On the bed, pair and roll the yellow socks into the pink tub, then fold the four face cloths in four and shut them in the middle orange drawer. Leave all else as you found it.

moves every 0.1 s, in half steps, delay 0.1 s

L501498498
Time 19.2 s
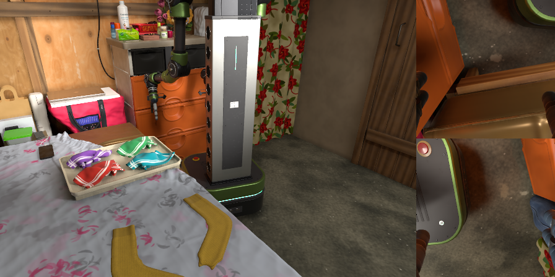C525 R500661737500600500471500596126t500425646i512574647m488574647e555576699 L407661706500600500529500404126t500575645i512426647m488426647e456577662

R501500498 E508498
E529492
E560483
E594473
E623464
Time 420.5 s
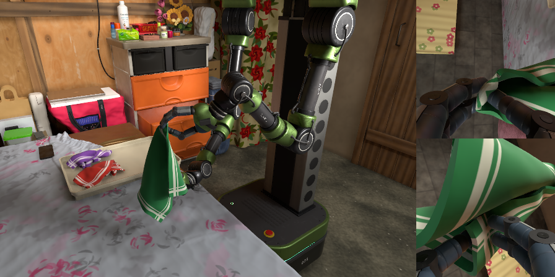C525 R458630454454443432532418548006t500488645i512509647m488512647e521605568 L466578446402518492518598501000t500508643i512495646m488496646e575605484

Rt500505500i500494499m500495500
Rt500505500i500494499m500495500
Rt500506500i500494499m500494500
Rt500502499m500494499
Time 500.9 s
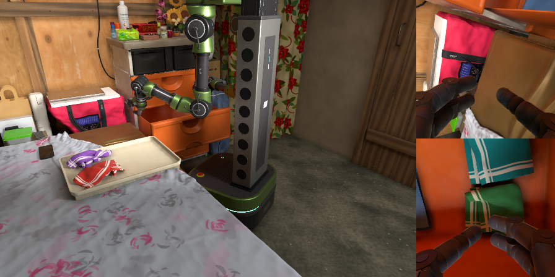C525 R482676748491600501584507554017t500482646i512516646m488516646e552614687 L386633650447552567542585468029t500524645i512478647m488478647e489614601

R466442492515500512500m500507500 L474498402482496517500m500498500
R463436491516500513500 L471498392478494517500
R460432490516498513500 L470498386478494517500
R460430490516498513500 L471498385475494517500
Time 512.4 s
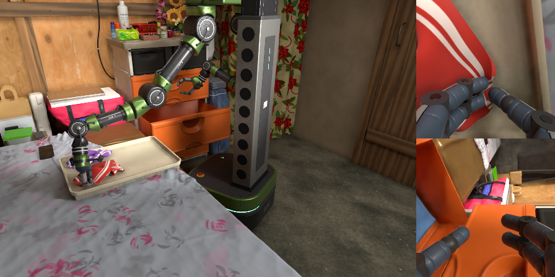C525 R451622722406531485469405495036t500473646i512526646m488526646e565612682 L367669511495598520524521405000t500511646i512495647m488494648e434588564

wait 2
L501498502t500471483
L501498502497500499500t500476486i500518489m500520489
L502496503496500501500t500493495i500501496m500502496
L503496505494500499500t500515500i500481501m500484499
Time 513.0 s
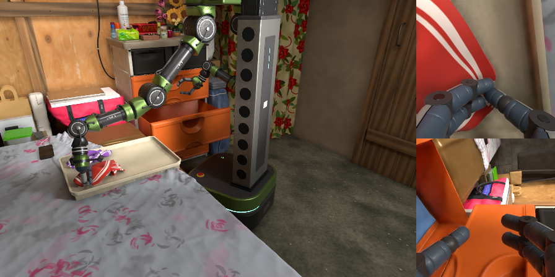C525 R451622722406531485469405495036t500473646i512526646m488526646e565612682 L367669511495598519525520405000t500507644i512500644m488494647e435589564

L503494505493500500500t500521502i500473503m500479500
L501490504492502498500t500524502i500472503m500478500
L501488504492502498500t500513501i500482501m500486500
L502488503492500498500t500504500i500493500m500495500
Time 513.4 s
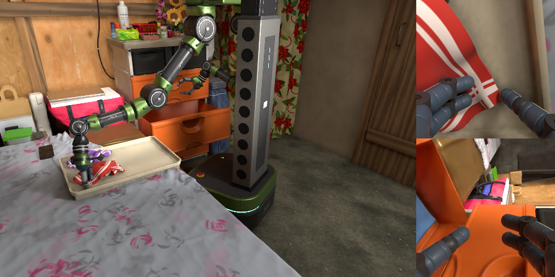C525 R451622722406531485469405495036t500473646i512526646m488526646e565612682 L367668512496599515524516404039t500529645i512473647m488473646e436591567

L501488502492500498500t500499500i500499500
L501486502492500498500i500502500
L501484502492500498500m500501500
L501484502492500498500i500501500
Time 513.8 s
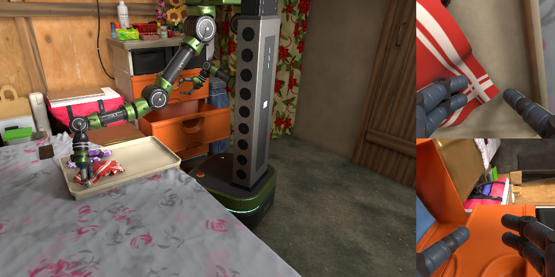C525 R451622722406531485469405495036t500473646i512526646m488526646e565612682 L367666512497599511524511404039t500529645i512473646m488472646e436592568

L501484502
L501482502493500497500
L501482502493500497500
L501486502494500499500
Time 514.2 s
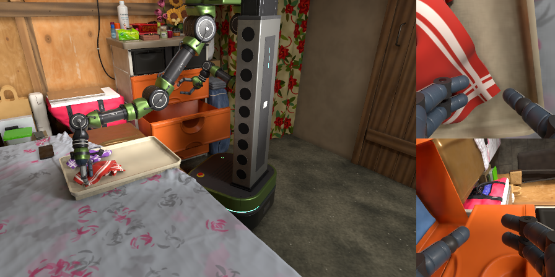C525 R451622722406531485469405495036t500473646i512526646m488526646e565612682 L367664512498600507524507403039t500528645i512473646m488473646e437593570

hold
hold
hold
hold
L494508506496506501500t500498500i500501500m500501500
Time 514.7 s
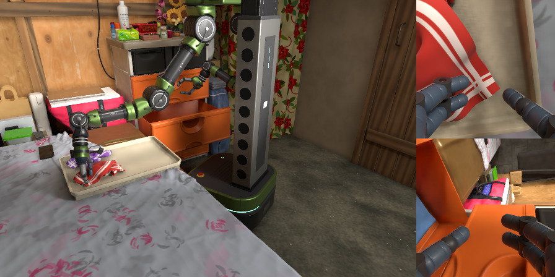C525 R451622722406531485469405495036t500473646i512526646m488526646e565612682 L367663512499600506524506403039t500528645i512473646m488473646e437593570

L489518512493510500500t500495499i500504499m500504499
L489522512t500498500i500501500m500501500
L496518508t500501500
L499514503
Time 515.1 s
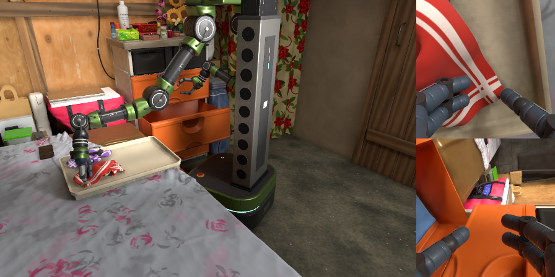C525 R451622722406531485469405495036t500473646i512526646m488526646e565612682 L366666513499600503520503402034t500526645i512475646m488474646e436593571

L501514502
L501514502i500499500
L500512500
L502508499
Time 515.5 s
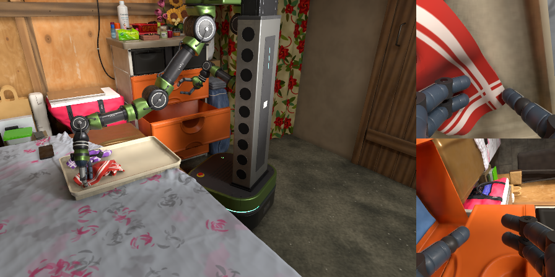C525 R451622722406531485469405495036t500473646i512526646m488526646e565612682 L366668513499600503520503402037t500528645i512474646m488474646e436593571

Li500499500
hold
L503500501i500499501
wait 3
L501502502m500499501
L501504502
hold
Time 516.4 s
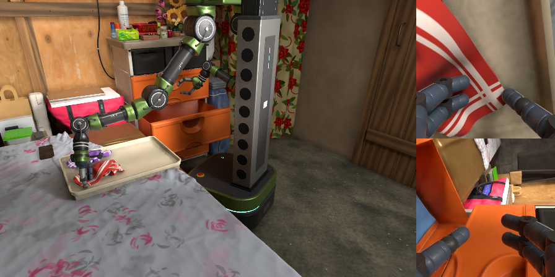C525 R451622722406531485469405495036t500473646i512526646m488526646e565612682 L366669513499600503520503402037t500528645i512473647m488474647e435593571

hold
hold
Li500499500
Lt500500501
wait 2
Lt500495500i500505500m500505500
L503504501499502498500t500494500
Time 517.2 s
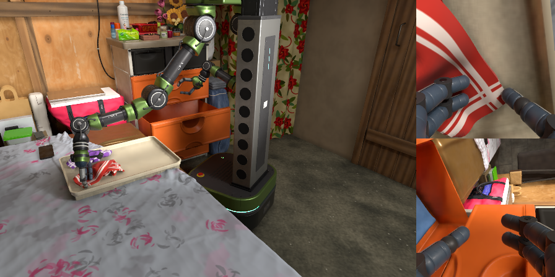C525 R451622722406531485469405495036t500473646i512526646m488526646e565612682 L366669513499600503520503402036t500527646i512474647m488474647e435592571

L503504501501502497500m500505500
L503504501502502499500t500494500i500505500m500505500
Lt500494500i500505500m500505500
L503504501503500501500t500494500m500505500
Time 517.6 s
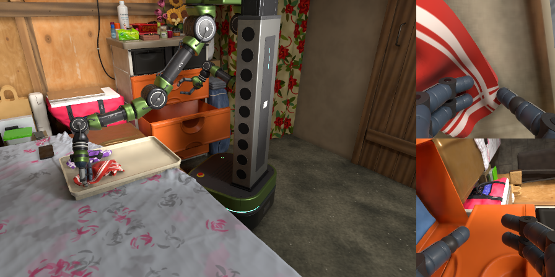C525 R451622722406531485469405495036t500473646i512526646m488526646e565612682 L365669513499600503519503402023t500519646i512479646m488480647e435592571

Lt500494500i500505500m500505500
L503504501503500501500t500494500i500504500m500505500
L503504501503500501500t500494500i500504500m500505500
L504504499503500501500t500494500i500504500m500504500
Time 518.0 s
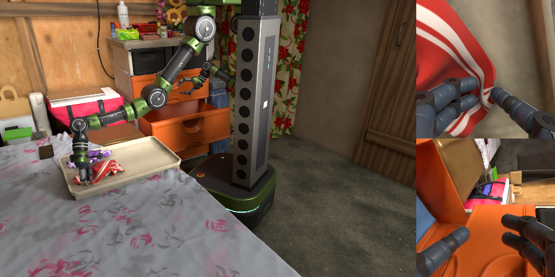C525 R451622722406531485469405495036t500473646i512526646m488526646e565612682 L365669513499600505519505402011t500512646i512484646m488485646e435592570

L504504499503500501500t500495500i500504500m500504500
L503504501503500501500t500495500i500504501m500504501
L503504501503500501500t500494499i500504500m500504500
L504504502504500499500t500494499i500505500m500505500
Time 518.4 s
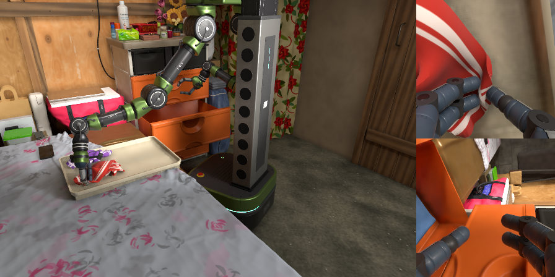C525 R451622722406531485469405495036t500473646i512526646m488526646e565612682 L366669513499600507519507402005t500508646i512486647m488487647e435591570

L503504501t500498499i500506499m500506499
Lm500502499
Lt500491496i500506497m500506497
Lt500481490i500514494m500514494
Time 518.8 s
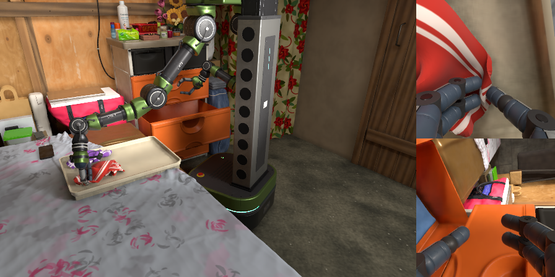C525 R451622722406531485469405495036t500473646i512526646m488526646e565612682 L366669513499600508519508402002t500507646i512488646m488488646e435591569

L503502501t500472483i500521490m500521490
Lt500471481i500523489m500523489
Lt500471482
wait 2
L504486502
L506474506500498500500
L509454511501496502500
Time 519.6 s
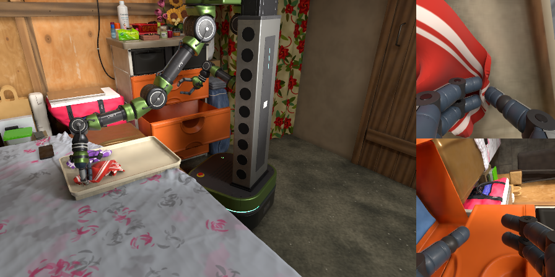C525 R451622722406531485469405495036t500473646i512526646m488526646e565612682 L366668513499600508520508402001t500507645i512488646m488489646e435592570

L509436513502494503500
L513424516503492505500
L510418515503488508500
L513424516499486517500
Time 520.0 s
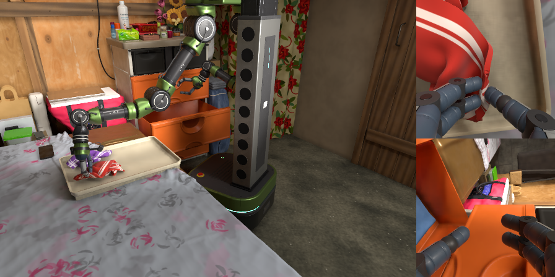C525 R451622722406531485469405495036t500473646i512526646m488526646e565612682 L367657516496599509524510403001t500507645i512488646m488489646e439596572

L512430514498482526500
L513440513495482532500
L514444510494480535500
L513448508495480537500
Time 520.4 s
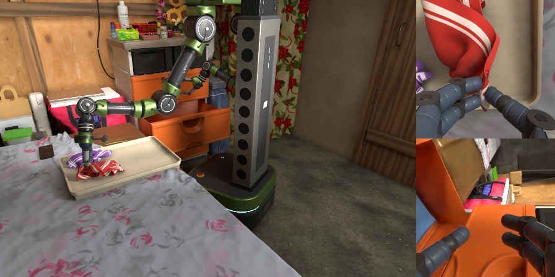C525 R451622722406531485469405495036t500473646i512526646m488526646e565612682 L368647518479598505531512406001t500507645i512488646m488489646e447601576

L511450509495480537500
L512448511495480537500
L511446512495480537500
L512440514498482537500
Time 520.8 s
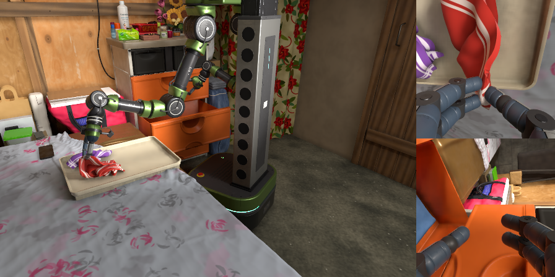C525 R451622722406531485469405495036t500473646i512526646m488526646e565612682 L369639519460592499539516409001t500507645i512488646m488489646e455606581

L510438515500482536500
L508452512501488526500
hold
L504488502
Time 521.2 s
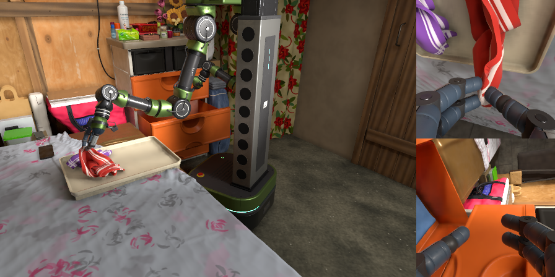C525 R451622722406531485469405495036t500473646i512526646m488526646e565612682 L370630521446584495543522412001t500507645i512488646m488489646e461609584

hold
hold
hold
L503472508502494513500
L506448516502488525500
